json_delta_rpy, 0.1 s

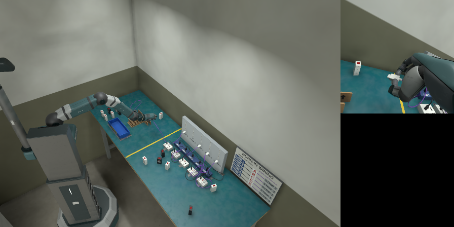R 335 -707 162, 35 -32 -88, 1 -94 34, 4, tips 19 32 107, 19 58 109, 6 46 62. Base. Camera -1291 -543 1617, 75 -15 -65, -18 -98 1

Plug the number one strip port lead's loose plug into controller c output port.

{"arm": {"position": {"x": -2.1, "y": -1.6, "z": 3.9}, "rotation": {"roll": -1.0, "pitch": 3.3, "yaw": 1.9}, "grip": 0.00}}
